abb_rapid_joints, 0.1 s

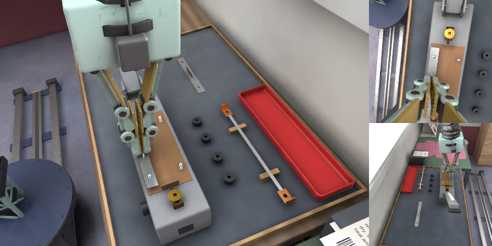R joints 38 43 110 -9 32 -120, 561 -448 887, -13 -1 -99, 99 0 -13, 2. Torso joints 150. Camera 562 -781 1245, 16 67 -72, 94 -33 -11
MoveAbsJ [37.8,42.9,110.5,-9.0,32.4,-119.7], vmax, fine, tool0;
g_MoveTo 1.7;
Set_torso [149.9];

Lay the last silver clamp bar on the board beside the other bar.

MoveAbsJ [39.9,41.3,114.0,-2.2,26.0,-127.7], vmax, fine, tool0;
g_MoveTo 0.0;
